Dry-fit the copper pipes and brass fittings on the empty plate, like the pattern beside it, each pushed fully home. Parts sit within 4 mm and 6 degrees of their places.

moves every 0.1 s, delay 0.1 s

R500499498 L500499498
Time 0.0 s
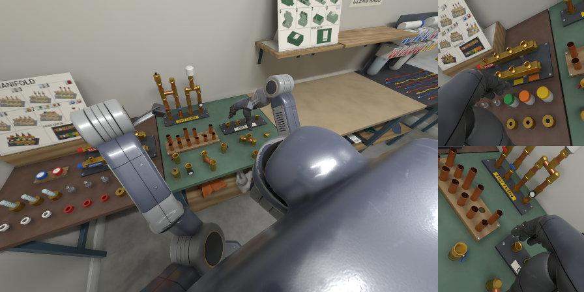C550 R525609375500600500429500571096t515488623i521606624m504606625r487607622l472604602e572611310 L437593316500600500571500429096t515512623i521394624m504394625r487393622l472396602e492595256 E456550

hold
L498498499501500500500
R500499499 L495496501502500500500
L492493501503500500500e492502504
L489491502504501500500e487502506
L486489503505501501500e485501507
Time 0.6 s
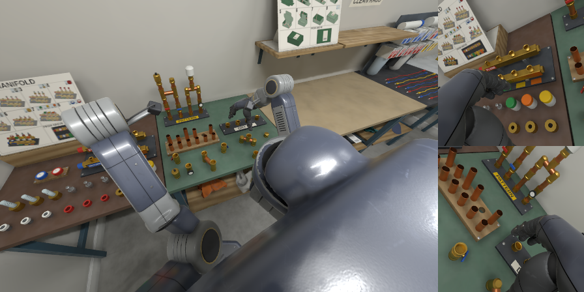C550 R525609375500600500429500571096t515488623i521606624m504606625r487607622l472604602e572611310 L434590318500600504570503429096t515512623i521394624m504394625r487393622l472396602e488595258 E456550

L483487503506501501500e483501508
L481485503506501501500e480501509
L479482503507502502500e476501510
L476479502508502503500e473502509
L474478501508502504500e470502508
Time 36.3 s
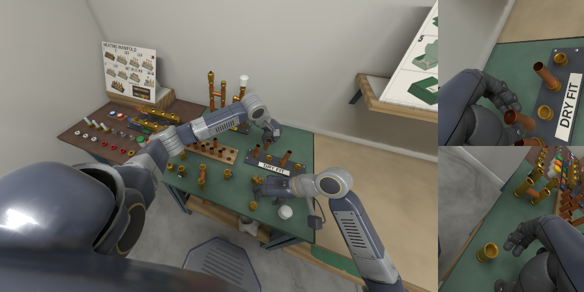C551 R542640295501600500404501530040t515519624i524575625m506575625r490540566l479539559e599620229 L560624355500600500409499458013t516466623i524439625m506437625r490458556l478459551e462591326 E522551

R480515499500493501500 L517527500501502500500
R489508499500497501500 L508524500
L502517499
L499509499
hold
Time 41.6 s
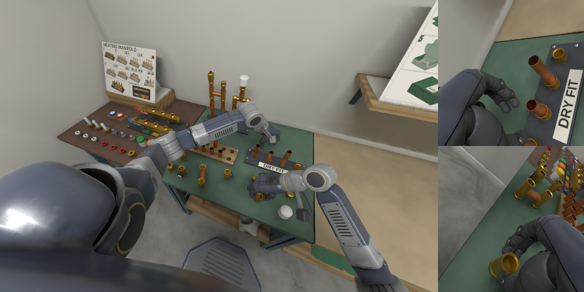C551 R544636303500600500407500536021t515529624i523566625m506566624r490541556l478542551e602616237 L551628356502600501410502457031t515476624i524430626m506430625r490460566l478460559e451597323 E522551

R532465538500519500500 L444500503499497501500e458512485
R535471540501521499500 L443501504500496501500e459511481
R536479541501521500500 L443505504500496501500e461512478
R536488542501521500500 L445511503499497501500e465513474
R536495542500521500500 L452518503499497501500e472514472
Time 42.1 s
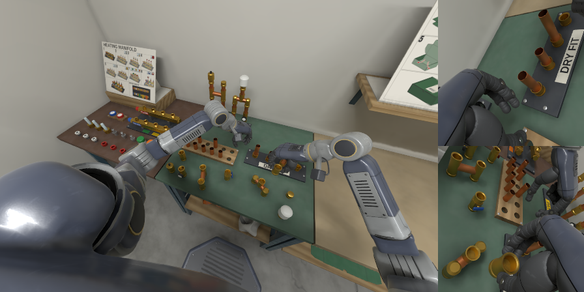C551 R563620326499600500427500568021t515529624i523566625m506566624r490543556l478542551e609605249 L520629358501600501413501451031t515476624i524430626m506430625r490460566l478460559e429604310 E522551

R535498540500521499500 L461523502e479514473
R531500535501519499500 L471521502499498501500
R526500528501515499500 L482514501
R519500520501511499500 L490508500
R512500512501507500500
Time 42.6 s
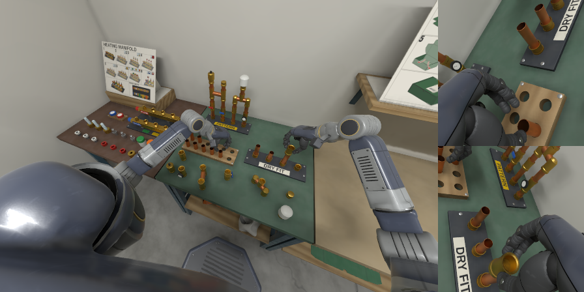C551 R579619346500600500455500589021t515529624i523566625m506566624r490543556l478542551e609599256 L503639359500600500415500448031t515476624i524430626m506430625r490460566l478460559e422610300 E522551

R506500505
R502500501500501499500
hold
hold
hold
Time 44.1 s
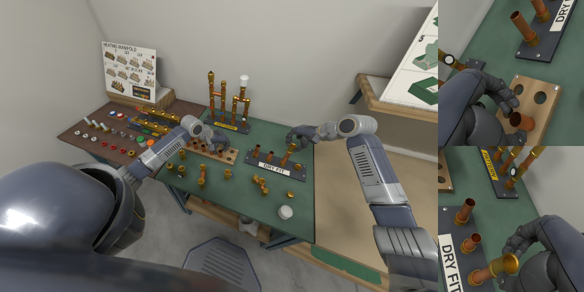C551 R582623349497600498459501591021t515530624i524566625m506566625r490543556l478542551e608600256 L503645359500600500415500448031t515476624i524430626m506430625r490460566l478460559e423612298 E522551

R500504498e501499499 L500505499
R500504498 L499505499
R500504499 L499504499
R500505499 L500502499
R500505499
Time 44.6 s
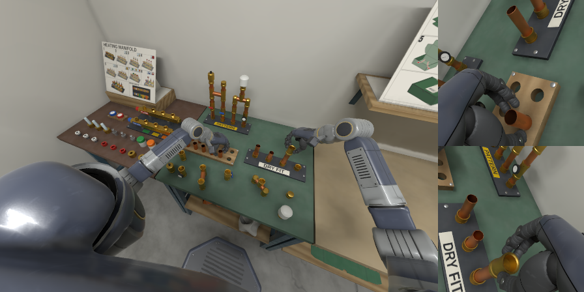C551 R582626349497600498459501591021t515530624i524566625m505566625r490543556l478542551e608601255 L503647359500600500415500448031t515476624i524430626m506430625r490460566l478460559e423613297 E522551

R500505499
R500504499
R500502499
hold
hold
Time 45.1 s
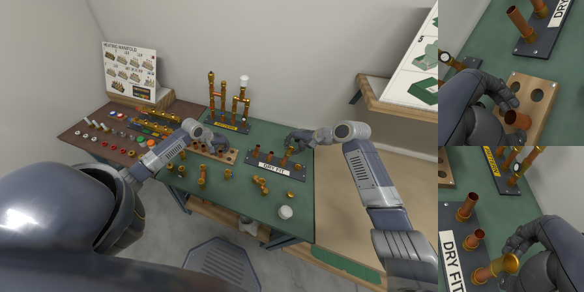C551 R582628349497600499459500591021t515530624i524566625m505566625r490543556l478542551e608602255 L503647359500600500415500448031t515476624i524430626m506430625r490460566l478460559e423613297 E522551

Rt500512496i499493498m500494498 Lt500496501i500506500m500504501
Rt500503499i500498499m500498499 Lt500489501m500510501
Rt500499500i500501500m500501500 Lt500490500i500506500
Rt500498500i500503500m500503500 Lt500494500i500506500
Rt500497500i500504500m500504500 Lt500495498i500503499m500503498
Rt500495500i500505500m500505500 Lt501488496i499506498m499506497r500499498l501500498
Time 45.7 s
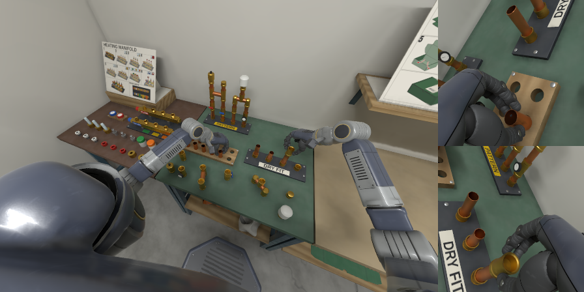C551 R582628349497600498459500591026t515527624i524568625m505568625r490543556l478542551e608602255 L503647359500600500415500448016t515469625i524438626m507438626r490460566l478460559e423613297 E522551

Rt500493500i500505500m500505500r500499502l500499501 Lt501485495m499506497r500500497
Rr500498506l500498505 Lt501490497i499503499m500504498l501500497
Rm501502500r500498505l500499504 Lt500490497i499504499m500505498r500500497
Rr500498504l501499506 Lt500490497i499505498m500506497r500500497l500500498
R499498499r500499505 L500498499t500489497l500500498
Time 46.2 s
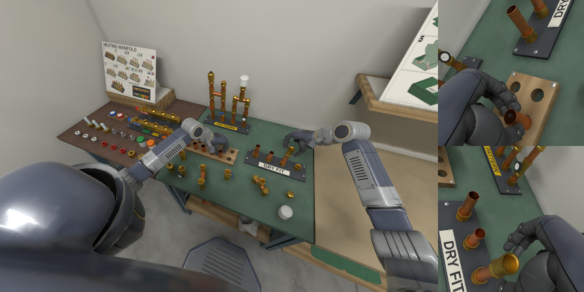C551 R582629349497600498459501591038t515520624i524574625m506574625r490541561l478540555e608602255 L503647359500600500415500448015t515468624i523438625m506438626r491460562l479460556e423613297 E522551

R499493499l501499504 L500494499r500500497l500500498
R500487499r500501503l500500502 L500489499t501488496l500499498
R501478499r500500502 L502480498t501487496i499506499m500507497r499499497l500499498
R501469499l500500501 L506471497l500499498e499488515
R503460500 L514461496500499500500l500499498e502482523
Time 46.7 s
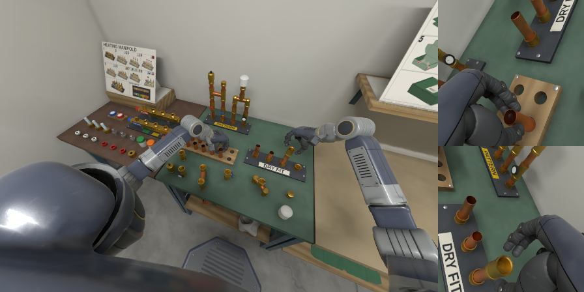C551 R582623349497600498459501591039t515520624i524574625m506574625r490540565l479539559e609600256 L503642359500600500415500448014t515467624i523438625m506438625r491460559l479460553e423611298 E522551

R505453501 L523454495e510478531
R508449502500499500500 L534452493500499500500t500488496r500499499e519475536
R510449503500499499500 L543453491500498500500e528472538
R512449504501499499500 L548454490500498500500e536469537
R513449504501499499500 L550457489500498500500t500489497i499505498m500506498r500498499e542468534
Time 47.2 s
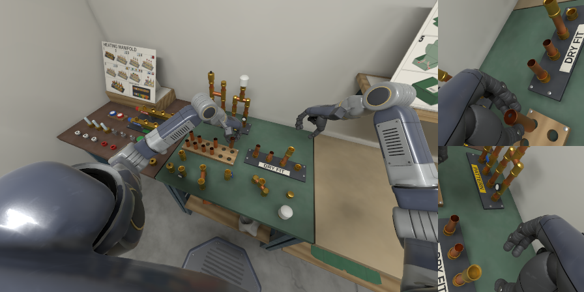C551 R586595351498600499458501591039t515520624i524574625m506574625r490540566l479539560e613581265 L521616355500600500416500445014t515468624i523438625m506438625r490459557l478459552e435595320 E522551

R513449504501499499500 L552462489500498500500e547469528
R512452504501499499500 L555468489501498499500e551471521
R510460503 L557477488501498499500e552474514
R507468502500499499500 L557486488500498500500t501487496i499506498m500507497e553479507
R504478501 L557496488500498500500t501485495m499508496e552484500
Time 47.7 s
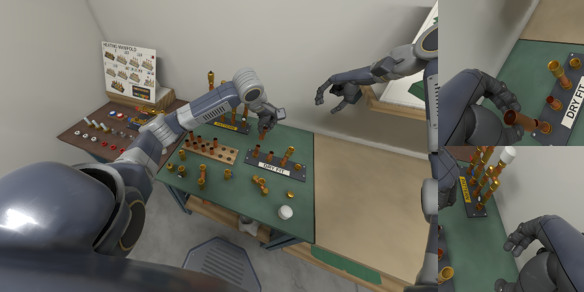C551 R593569353500600500456500590039t515520624i524574625m506574625r490540566l479539560e612563271 L552598350500600500418500442015t515468624i523438625m506438625r490457556l478458551e463579331 E522551

R502487500 L557505488500498499500t502483494i499507498m499509496e550491494
R501495500 L557516488501498499500t502482494i499508498e549496489
L555526489501498500500i499508497m500509496e547498485
L549536490501498500500t501482494i499509497
L542544492501498499500
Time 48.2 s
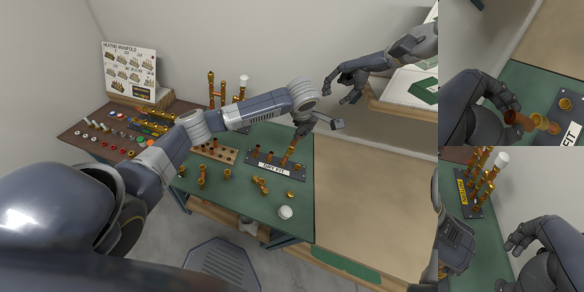C551 R594565354500600500456500590039t515520624i524574625m506574625r490540566l479539560e612560271 L581604345499600499421499439014t515467624i524438625m506438625r490457556l478458551e485576327 E522551

L531548494
R498499499 L521547496501499499500
L510541498
L502533500
L498522500
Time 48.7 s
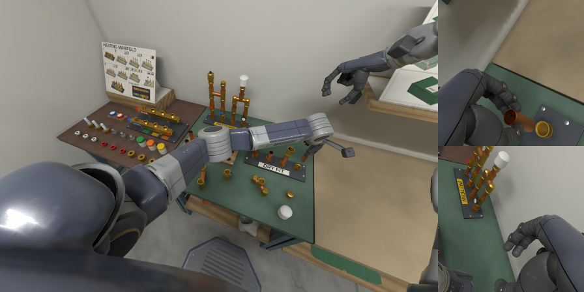C551 R594565354500600500456500590039t515520624i524574625m506574625r490540566l479539560e611560272 L598630342499600500422499437013t515467624i524439625m506438625r490457556l478458551e499584316 E522551

L497513499t501488496i499505498m500507497l500500499e499503500
hold
L498500500
hold
hold
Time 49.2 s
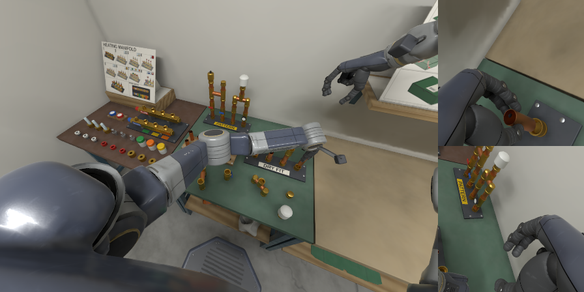C551 R594565354500600500456500590039t515520624i524574625m506574625r490540566l479539560e612560272 L597635342500600500422500437014t515468624i524439625m506438625r490457556l478459550e498585316 E522551

hold
hold
hold
R497499499 L497499499
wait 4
L499501499
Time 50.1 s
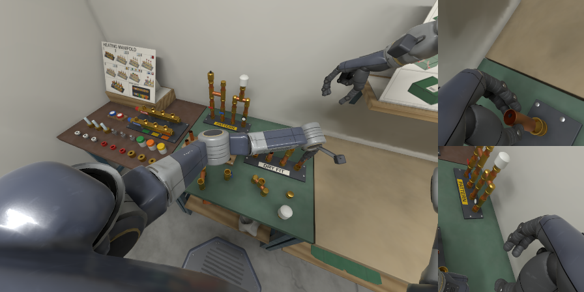C551 R594565354500600500456500590039t515520624i524574625m506574625r490540566l479539560e612560272 L597635342500600500422500437014t515468624i524439625m506438625r490457556l478459550e498585317 E522551

L499503499
L499504499
L498504499500500499500
L498504498
L498503499
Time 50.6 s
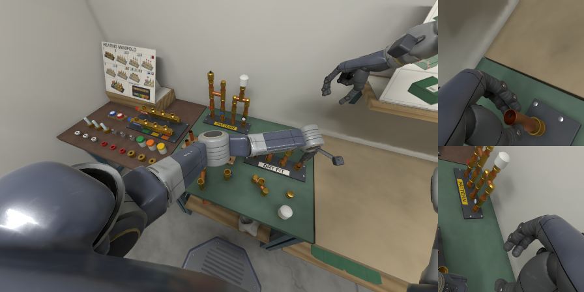C551 R594565354500600500456500590039t515520624i524574625m506574625r490540566l479539560e611560272 L597637342500600500422500437014t515468624i524439625m506438625r490457556l478459550e498586316 E522551

L499503499
L499504499
L499505499
L499505499
L498505499
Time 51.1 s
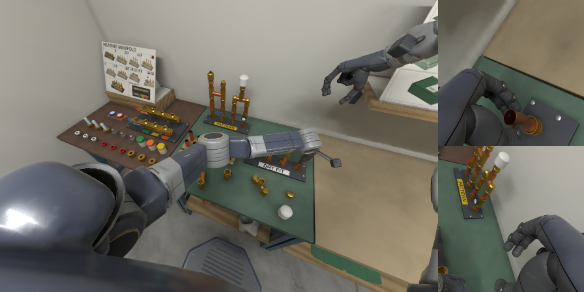C551 R594565354500600500456500590039t515520624i524574625m506574625r490540566l479539560e612560272 L597640342500600500422501437014t515468624i524439625m506438625r490457556l478459550e498587315 E522551

L498505499
L498505500
L498505499
L499504499
L499504499
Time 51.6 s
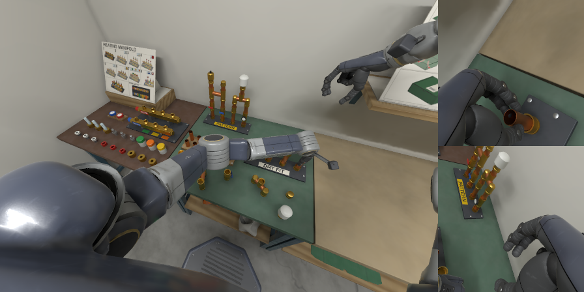C551 R594565354500600500456500590039t515520624i524574625m506574625r490540566l479539560e612560272 L597643342500600500422501437014t515468624i524439625m506438625r490457556l478459550e498589315 E522551

hold
hold
Lt501490497i499504499m500505498
L498498499t500497500i500501500m500502500
Lt500501500i500499500m500499500
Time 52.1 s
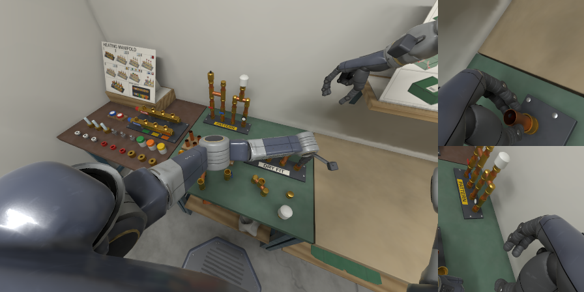C551 R594565354500600500456500590039t515520624i524574625m506574625r490540566l479539560e612560272 L597644342500600500422501437015t515468624i524438625m506438625r490457556l478459550e498589314 E522551

L499497500t500502500i500498500m500498500
L499494499t500503500i500497500m500497500
L498489499t500505500i500495500m500495500
L497480500t500506500i500494500m500494500r500501502l500501501
L495471501r500502506l501502505
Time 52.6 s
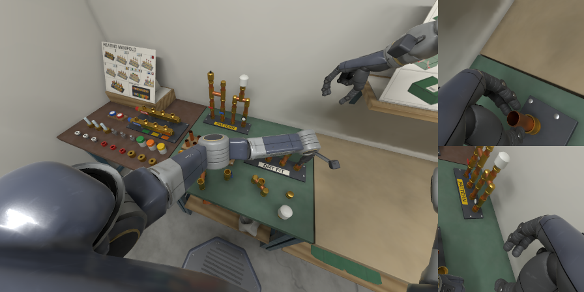C551 R594565354500600500456500590039t515520624i524574625m506574625r490540566l479539560e612560272 L597640342500600500422501437024t515473624i524434625m506433625r490457556l478459551e498588315 E522551

L489462502r500502504l501501504e491486512
L481455504r500502507l501501506e485485516
L471453507500499500500e478487518
L462454510r500501505l500501504e472490518
L453459513500499500500r500500502l500500502e464492518
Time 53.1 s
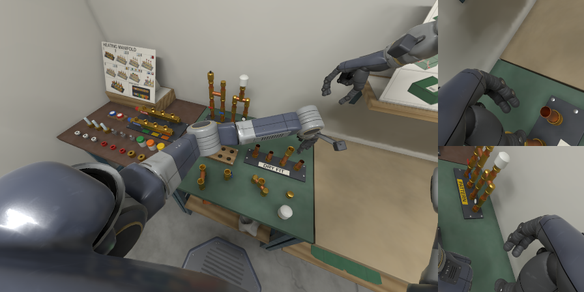C551 R593565354500600500456500590039t515520624i524574625m506574625r490540566l479539560e611560272 L585615345501600501423501436031t515476624i524430625m506430625r490460565l479461558e486581324 E522551

L446468515e458497516
R494500498 L441478516500498501500e454502512
R488499498 L439487517499498501500e451505508
R479499496 L439494517l500500501e450509503
R470499495 L438498517499499500500e450511498
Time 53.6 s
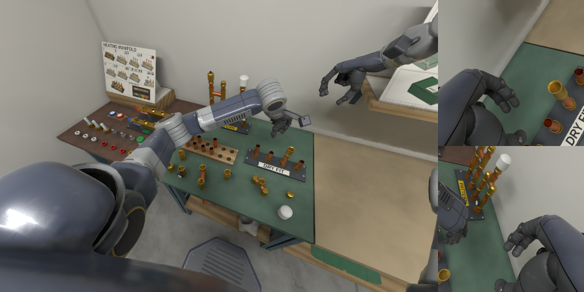C551 R590565354500600500456500590039t515520624i524574625m506574625r490540566l479539560e612561272 L557605353501600501425501434031t515476624i524430625m506430625r490460566l479461559e466581330 E522551

R459499494 L438500517500498500500
R449499492 L439500516500498501500
R444500491e490501510 L439500516
R442501491 L440500517499499500500
R440506491 L440499517500498500500e460506482
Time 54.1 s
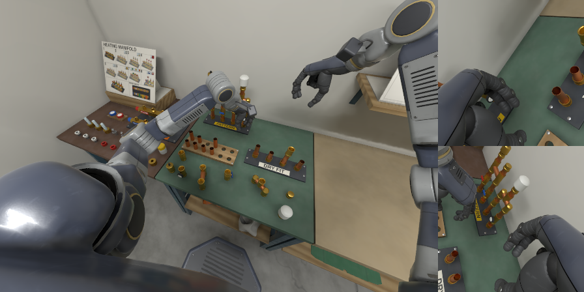C551 R562565349501600500456500590039t515520624i524574625m506574625r490540566l479539560e607563277 L519605363501600500427501432031t515476624i524430625m506430625r490460566l478461560e434590322 E522551

R440513491 L440499517500498501500e463503481
R442521491 L441500516e468504480
R444528491 L441500516500498501500e472504480
R447534491 L441499517e475503481
R450538491 L441499516500498500500e478501482
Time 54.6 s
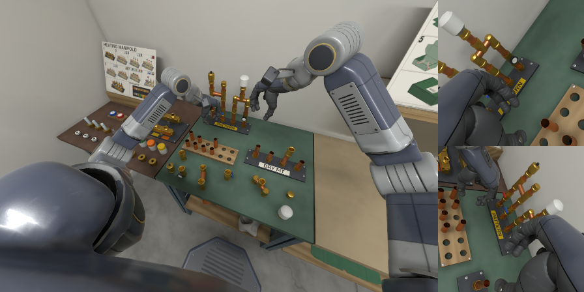C551 R530578344501600500456501590039t515520624i524574625m506574625r490540566l479539560e596569284 L486605373500600501429501430031t515476624i524430625m506430625r490460566l478461560e416592310 E522551

R451540492 L441499516e480499484
R451541492 L442499516500499500500e484497487
R451541492 L447499515500498501500e488496490
R452540491 L453499512e490494493
R452541491 L462499509
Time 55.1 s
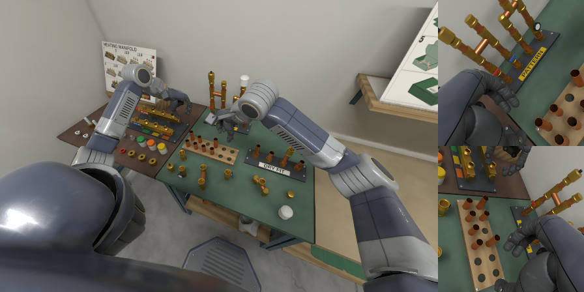C551 R505599340501600499456501590039t515520624i524574625m506574625r490540566l479539560e585577288 L458605381500600500431501428031t515476624i524430625m506430625r490460566l478461560e409592303 E522551

R452541492 L471499507500499500500
R452540492 L482499505
R452540492 L489499503
R452541492e463512500 L495499500
R454540492e463509499
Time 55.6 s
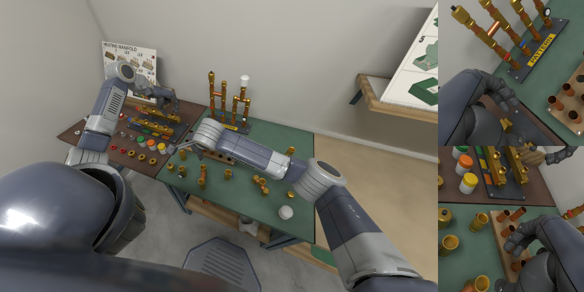C551 R477623336501600499456501590039t515520624i524574625m506574625r490540566l479539560e565586290 L445605384501600500432500427031t515476624i524430625m506430625r490460566l478461560e406590302 E522551

R461535493
R469529494
R479520496
R488511498
R495504499
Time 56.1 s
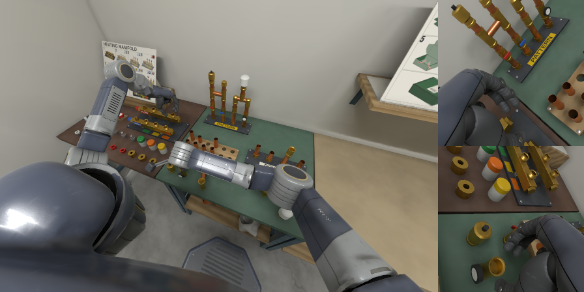C551 R459639333501600500456501590039t515520624i524574625m506574625r490540566l479539560e547591288 L445605384500600500432500427031t515476624i524430625m506430625r490460566l478461560e406590302 E522551

hold
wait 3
R501499498 L501499499
R502499498 L502499498
R503499498
hold
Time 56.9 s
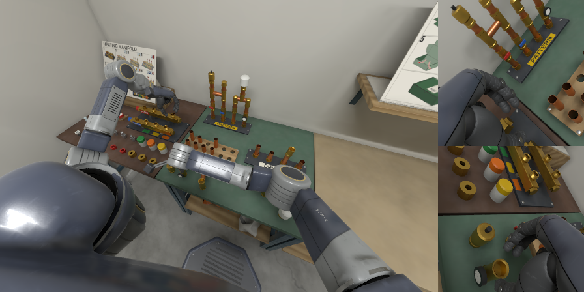C551 R459639333500600500456500590039t515520624i524574625m506574625r490540566l479539560e548591288 L446605384500600500432500427031t515476624i524430625m506430625r490460566l478461560e406590302 E522551

R501499499 L501499499
hold
hold
R500501499
R500504499501501500500
R501508499
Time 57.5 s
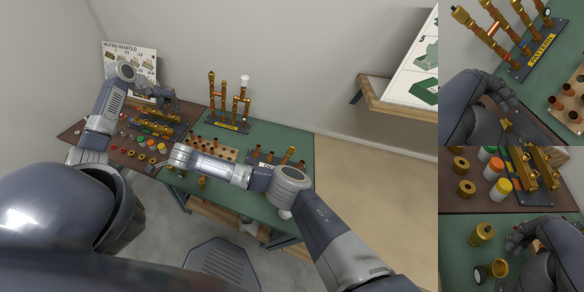C551 R459640333500600500456500590039t515520624i524574625m506574625r490540566l479539560e547591288 L446605384500600500432500427031t515476624i524430625m506430625r490460566l478461560e406590302 E522551

R501511499500501500500
R500510499
R500506499
R500502499
hold
